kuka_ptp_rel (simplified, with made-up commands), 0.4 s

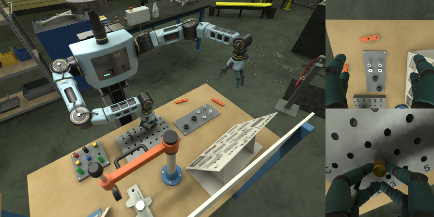R joints 66 9 -88 94 -113 90 24, 372 49 53, -3 -1 -100, -50 -87 2, 15, tips 19 -16 130, 19 16 131, -19 5 127, -19 -5 127. L joints 121 64 -125 59 -76 91 -9, 496 551 250, 0 0 -100, 100 0 0, 112, tips 19 66 131, 19 -66 131, -19 -66 131, -19 66 131. Torso joints 762. Base. Camera 939 -170 862, -58 33 -74, 54 84 -5

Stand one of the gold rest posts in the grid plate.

R: PTP_REL {A1 -0.40, A2 0.02, A3 -0.41, A4 -0.59, A5 -0.40, A6 -0.66, A7 -0.39}
R: GRIP(0.3)
R: SET_thumb({thumb_x 0.0, thumb_y -1.3, thumb_z 1.2})
R: SET_index({index_x 0.0, index_y 1.4, index_z 1.1})
R: SET_middle({middle_x 0.0, middle_y 1.1, middle_z 1.1})
R: SET_ring({ring_x 0.0, ring_y -0.8, ring_z 2.1})
L: PTP_REL {A1 -0.09, A2 -0.13, A3 0.01, A4 -0.15, A5 0.06, A6 -0.01, A7 -0.03}
